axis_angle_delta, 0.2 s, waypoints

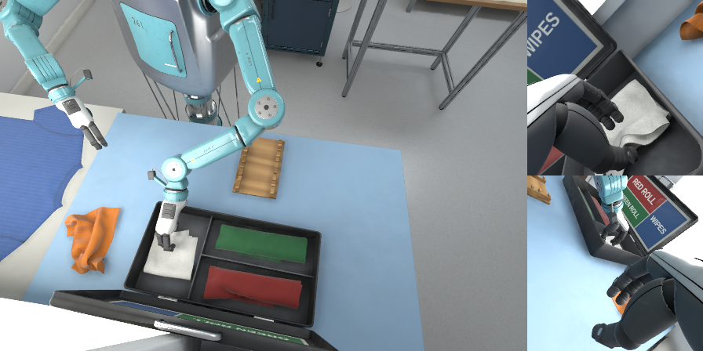R 442 -21 978, 10 18 -98, 46 86 21, 39, tips 15 20 124, 21 74 126, 4 74 126. L 578 326 888, 22 8 -97, -91 -33 -24, 36, tips 15 -22 124, 21 -72 125, 4 -72 125. Base. Camera 647 639 1683, -42 -19 -89, -47 88 3

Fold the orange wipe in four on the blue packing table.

right gripper: 3.9; thumb: 0.0 0.0 0.0; index: 0.0 0.0 0.0; middle: 0.0 0.0 0.0
left position: -0.4 -0.1 0.0; rotation: -0.31 0.95 0.00 3.0; gripper: 4.4; thumb: 0.0 0.5 0.0; index: 0.0 -0.5 0.0; middle: 0.0 -0.5 0.0
base: 0.0 0.0 0.0
